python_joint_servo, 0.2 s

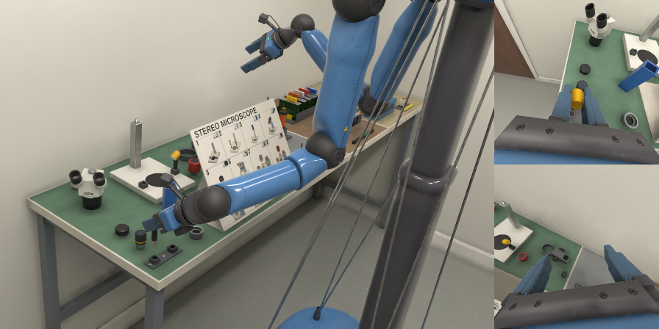R joints -10 5 125 0 -80 150, 575 -126 371, 75 14 -64, 47 -80 38, 94. L joints 71 -5 88 52 -70 97, 357 515 119, 79 1 -61, 1 -100 -1, 22. Torso joints 831. Base. Camera -405 1291 857, 49 -74 -46, -80 -59 11
right.servo_j([-0.178, 0.088, 2.185, 0.007, -1.400, 2.621])
right.gripper.move(0.094)
left.servo_j([1.236, -0.088, 1.538, 0.908, -1.225, 1.685])
left.gripper.move(0.022)
torso.move(0.831)
base.move(0.000, 0.000, 0.000)

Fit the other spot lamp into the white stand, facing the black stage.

right.servo_j([-0.185, 0.100, 2.166, 0.000, -1.397, 2.625])
left.servo_j([1.227, -0.076, 1.518, 0.904, -1.216, 1.689])
left.gripper.move(0.000)
base.move(0.018, 0.012, 0.000)
